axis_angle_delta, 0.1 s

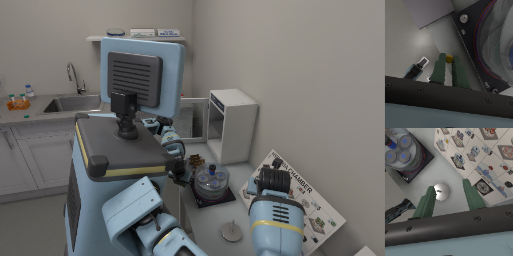R 427 -314 292, 43 39 -81, 66 -75 -1, 50. L 335 87 51, 28 18 -94, 56 -83 0, 13. Base. Camera -72 -628 850, 47 74 -49, 85 -53 2

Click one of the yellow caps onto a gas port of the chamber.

right position: 0.0 0.0 0.0
left position: 0.1 -5.1 0.4; rotation: -0.14 0.11 -0.98 1.5; gripper: 0.7
